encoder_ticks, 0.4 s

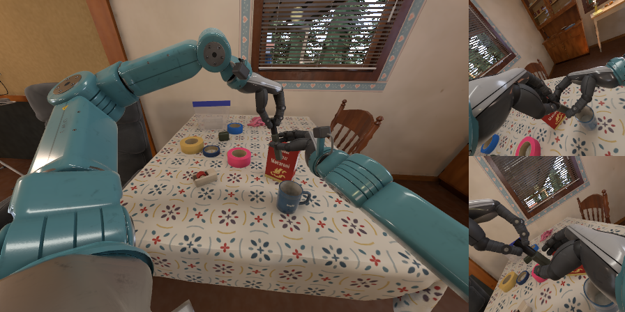R joints 94 -7 -75 78 -148 32 -59, 553 296 274, -13 96 -26, 99 15 4, 37, tips 15 21 124, 22 72 126, 5 73 126. L joints -8 107 51 112 101 -59 33, 540 314 327, 16 -23 -96, -97 14 -20, 6, tips 15 -35 124, 23 -53 124, 5 -58 124. Torso joints 154. Camera 196 68 481, 54 64 -54, 77 -64 0
3117,1967,1196,2935,360,2411,1374,37,15,21,124,22,72,126,5,73,126,1953,3267,2629,3317,3199,1381,2419,6,15,-35,124,23,-53,124,5,-58,124,154

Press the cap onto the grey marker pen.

3144,2048,1178,3015,385,2411,1402,36,15,21,124,22,72,126,5,73,126,1953,3267,2629,3316,3200,1381,2418,0,16,-60,114,21,-46,122,5,-43,117,154
